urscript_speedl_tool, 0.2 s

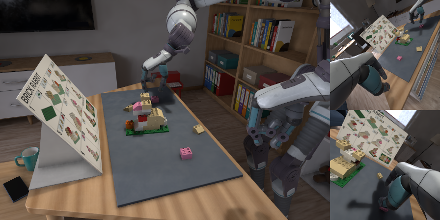R -49 375 922, -4 100 -1, -98 -4 -18, 25, tips 21 26 153, 22 90 155, 9 54 93. L 233 291 413, 0 100 0, 97 0 -23, 4, tips 22 -40 153, 24 -75 155, 9 -54 93. Camera 471, 0 47 88, 100 -1 0

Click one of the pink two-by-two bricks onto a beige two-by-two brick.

speedl(in_tool([-0.125, -0.036, 0.072, 0.00, 0.00, -0.02]), a=5) # right
rq_move(201) # right
set_thumb([0.000, 0.000, 0.000]) # right
set_index([0.000, 0.000, 0.000]) # right
set_middle([0.000, 0.000, 0.000]) # right
speedl(in_tool([0.000, 0.000, 0.000, 0.00, 0.00, 0.00]), a=5) # left
rq_move(248) # left
set_thumb([0.000, 0.000, 0.000]) # left
set_index([0.000, 0.000, 0.000]) # left
set_middle([0.000, 0.000, 0.000]) # left
